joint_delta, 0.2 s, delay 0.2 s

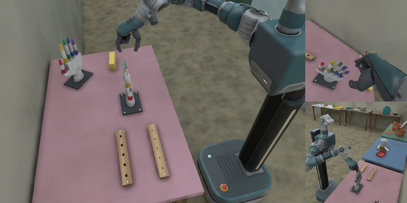R joints 94 66 -74 112 66 -81 52, 561 -254 285, 9 1 -100, 99 -10 9, 32, tips 15 15 125, 15 79 126, 6 43 74, -10 40 65, -22 40 58. Torso joints 676. Base. Camera 638 561 856, -14 -65 -74, -97 24 -4

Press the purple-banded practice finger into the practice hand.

R534577525626553447540501t500499500i500501500m500500500r500500501l500500501 T502 B500500500
